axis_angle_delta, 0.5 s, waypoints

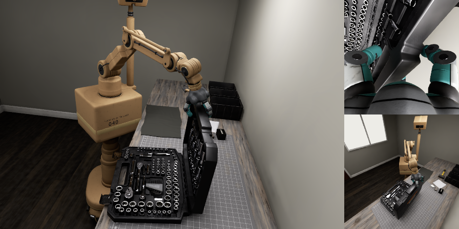R 785 88 374, 21 27 -94, 57 74 34, 87, tips 0 -54 120, 45 26 120, -49 28 119. Camera 1458 -717 893, -65 60 -47, 64 76 8

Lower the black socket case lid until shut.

position: -7.2 -9.0 0.7; rotation: 0.22 -0.48 -0.85 0.5; gripper: 9.0; thumb: 0.0 -0.2 0.0; index: 0.4 0.2 -0.1; middle: 0.2 -0.1 0.1
